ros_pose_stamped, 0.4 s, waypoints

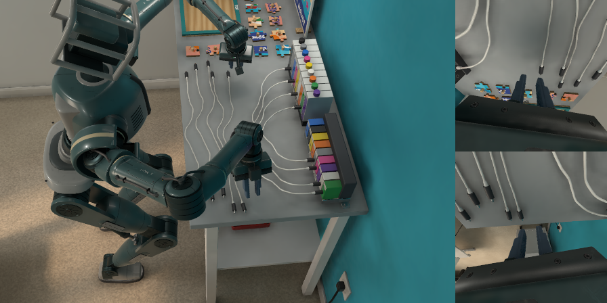R 452 -274 82, 7 -33 -94, 98 20 0, 21. L 466 250 83, 8 33 -94, -98 22 -1, 21. Base. Camera 260 -1014 1348, 9 57 -81, 99 -11 3
right_pose: {position: {x: 0.4524, y: -0.2740, z: 0.0819}, orientation: {x: 0.624, y: 0.762, z: -0.110, w: 0.134}}
right_gripper: {position: 0.0214}
left_pose: {position: {x: 0.4658, y: 0.2501, z: 0.0830}, orientation: {x: -0.617, y: 0.768, z: 0.104, w: 0.137}}
left_gripper: {position: 0.0214}
base: {forward: 0.0000, left: 0.0000, turn_left: 0.000}

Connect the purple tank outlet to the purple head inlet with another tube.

right_pose: {position: {x: 0.4312, y: -0.2732, z: 0.0632}, orientation: {x: 0.701, y: 0.692, z: -0.124, w: 0.119}}
left_pose: {position: {x: 0.4449, y: 0.2726, z: 0.0638}, orientation: {x: -0.693, y: 0.700, z: 0.118, w: 0.125}}
